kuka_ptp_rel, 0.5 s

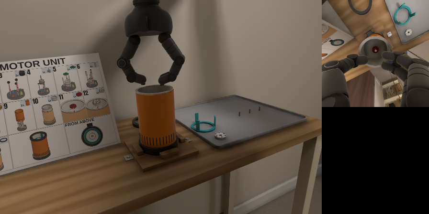R joints 98 25 -113 126 -70 -5 -26, 547 -45 194, -1 0 -100, -82 -57 1, 32, tips 0 -29 159, 15 25 160, -15 27 160. Torso joints 900. Base. Camera 163 308 307, 68 -66 -32, -71 -70 -7

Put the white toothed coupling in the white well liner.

PTP_REL {A1 0.88, A2 0.20, A3 0.80, A4 0.45, A5 -0.56, A6 1.20, A7 0.37}
GRIP(29.0)
SET_thumb({thumb_x 0.0, thumb_y 1.1, thumb_z -0.2})
SET_middle({middle_x 0.0, middle_y -1.1, middle_z -0.2})
